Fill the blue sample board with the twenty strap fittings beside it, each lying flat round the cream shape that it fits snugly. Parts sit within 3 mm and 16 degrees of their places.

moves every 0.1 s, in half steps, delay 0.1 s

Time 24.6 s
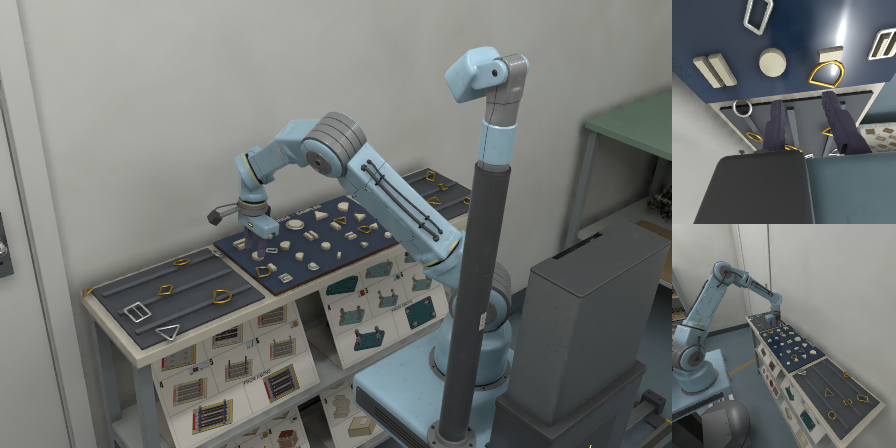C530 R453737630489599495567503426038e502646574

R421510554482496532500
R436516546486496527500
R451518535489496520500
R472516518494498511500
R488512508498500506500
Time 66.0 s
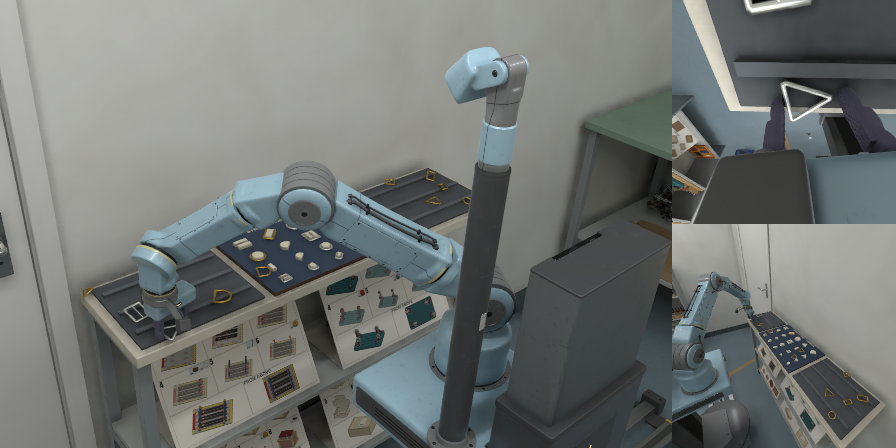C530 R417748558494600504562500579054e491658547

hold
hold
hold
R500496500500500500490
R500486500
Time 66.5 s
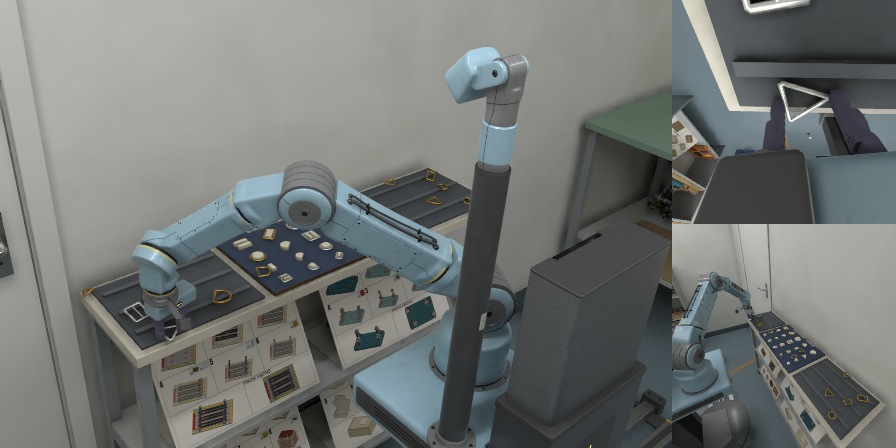C530 R417748558494600504562500579046e491658547

R500472503
R504460508500502500500
R512458523500504500500
R525464542500508500500
R537478562500510500500
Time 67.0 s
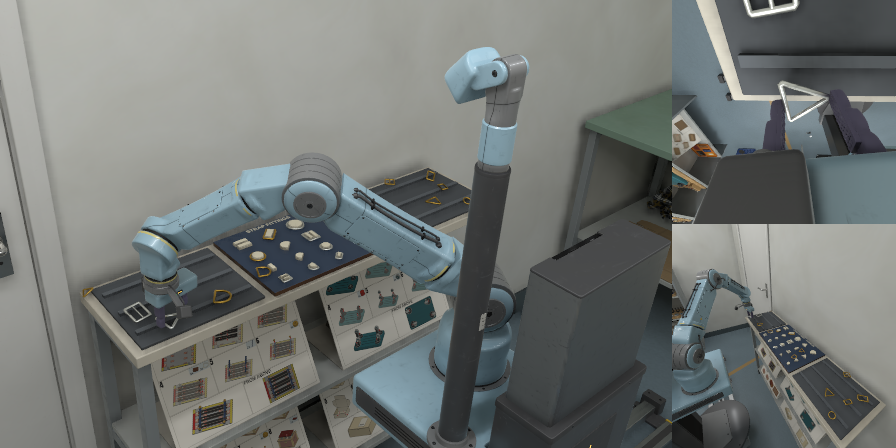C530 R419740561494600504563500578046e494653548

R546490579500514500500
R553498590500516500500
R555500594500516497500
R555498594500516497500e519480537
R553500593500516500500
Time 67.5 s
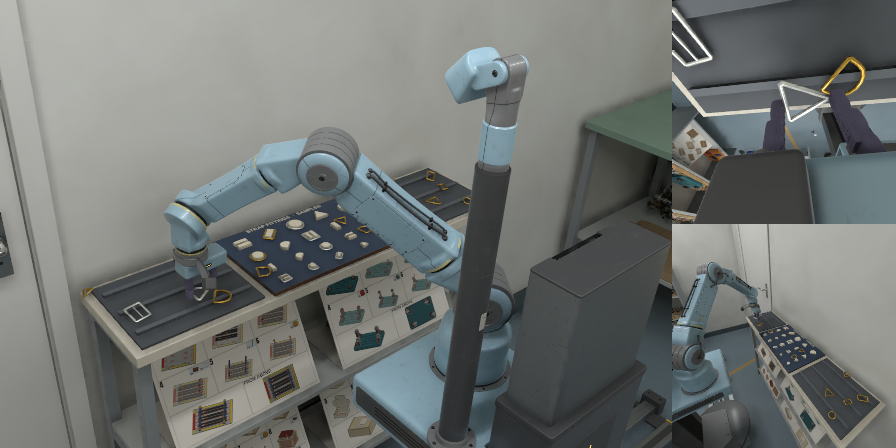C530 R431738582495600505572500569046e500645558

R556500593500516500500
R556500593500516500500
R556500593501516498500
R554500591501516498500
R555498594500516500500
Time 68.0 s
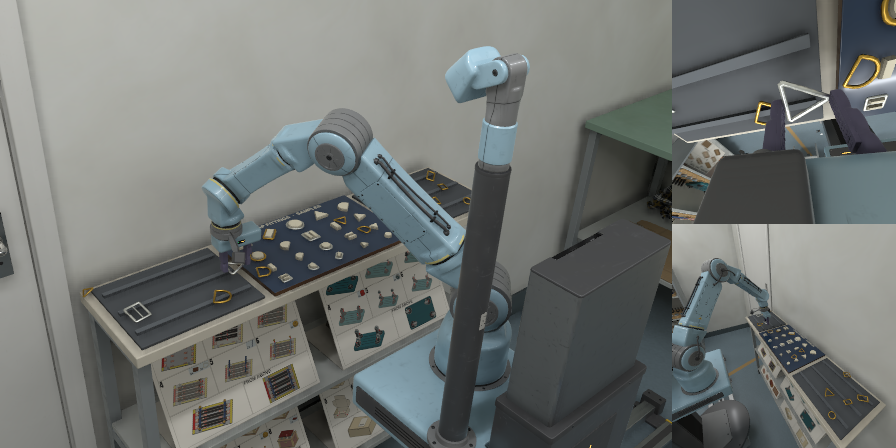C530 R446738607496600505582500557046e505641569

R556498595500516500500
R555500594500516500500
R555502594500516500500
R556500595500516500500
R556500593501516498500
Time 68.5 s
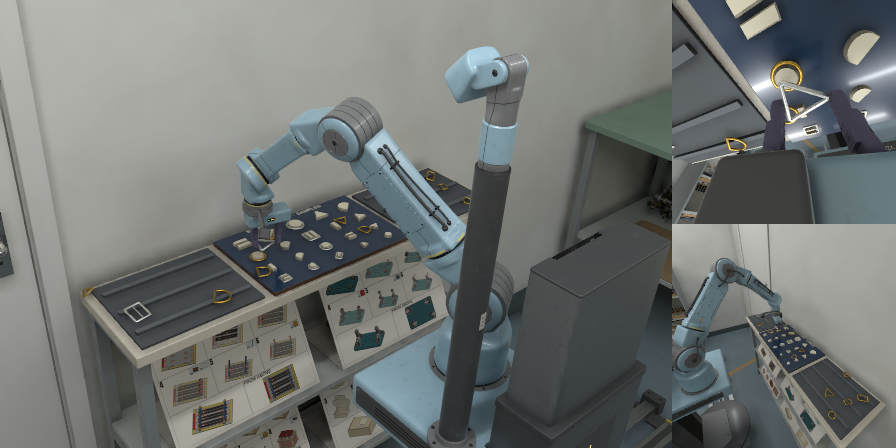C530 R461738633497600506590500544046e510641583

R557500594501516498500
R555500594502516501500
R556500595502516501500
R556500595500516500500
R556504593500516500500e511528553
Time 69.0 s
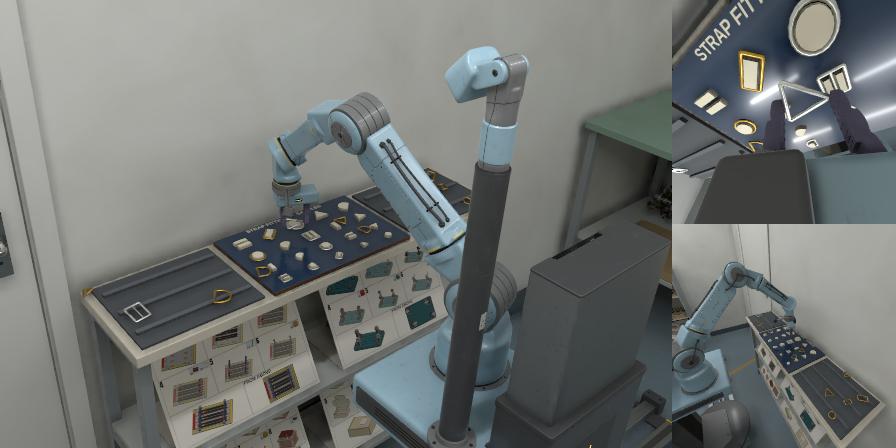C530 R476737659498600507595500530046e515644597

R556510590500516500500
R547516578500514500500
R537522562502510501500
R524522540503506500500
R512518520501504498500
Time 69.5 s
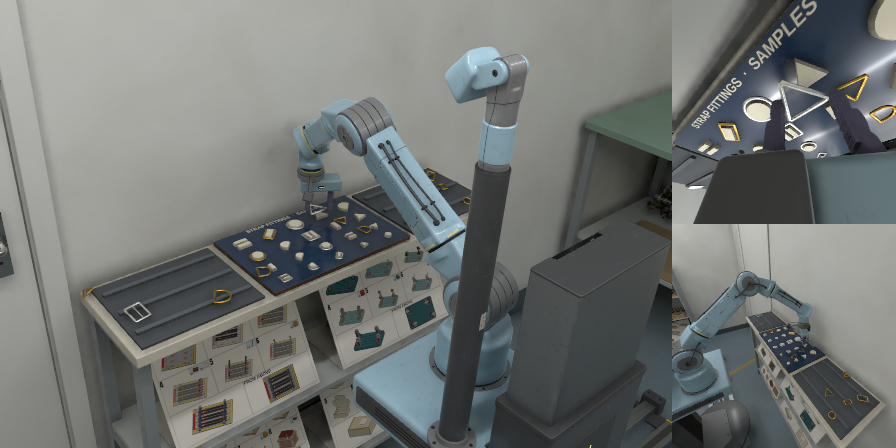C530 R490741681499600507598500518046e519652611

R504510508
hold
hold
hold
R501504498
R501510498499500502500
